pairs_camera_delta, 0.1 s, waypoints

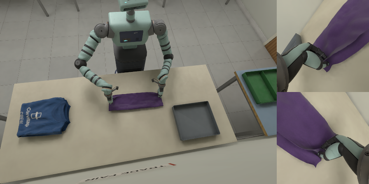R -241 70 1243, -8 2 100, 5 100 -2, 0, tips 13 35 103, 17 46 104, 3 47 104. L 190 26 1300, -7 33 94, -10 -94 32, 10, tips 13 -28 104, 18 -50 105, 3 -51 105. Base. Camera 1202, 6 -40 -92

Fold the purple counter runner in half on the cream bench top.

R: position x=-1 y=+2 z=+1 thumb thumb_x=+2 thumb_y=+15 thumb_z=-7 index index_x=-1 index_y=-10 index_z=-5 middle middle_x=+1 middle_y=-4 middle_z=-1 | L: position x=+0 y=+0 z=-4 rotation rx=+11.9 ry=-1.0 rz=+1.2 grip=+2 thumb thumb_x=+0 thumb_y=+0 thumb_z=+0 index index_x=+0 index_y=-1 index_z=+0 middle middle_x=+0 middle_y=-1 middle_z=+1 | base forward=+0 left=-1 turn_left=+0.0
